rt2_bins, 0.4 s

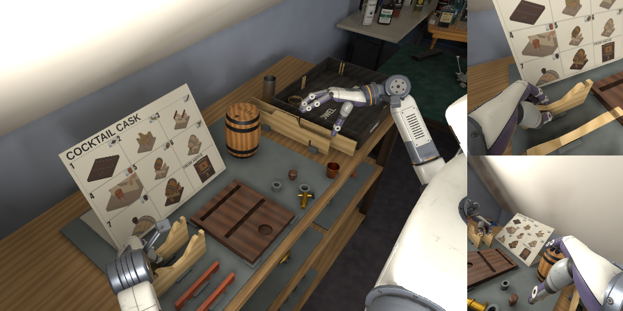R 468 -371 1035, 33 56 -76, 74 34 57, 96, tips 15 -12 123, 21 106 124, 4 106 125, -13 107 122, -28 104 102. L 590 172 871, -7 -48 -87, -100 4 6, 6, tips 17 -37 125, 22 -59 124, 4 -58 122, -12 -70 122, -27 -72 109. Camera 118 442 1653, 48 -58 -66, -77 -63 0

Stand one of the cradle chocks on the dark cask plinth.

0 128 128 128 128 128 128 0 128 128 128 128 128 128 128 128 128 128 128 128 128 128 128 128 125 144 128 128 128 255 128 128 128 128 128 128 128 128 128 128 128 128 128 128 128
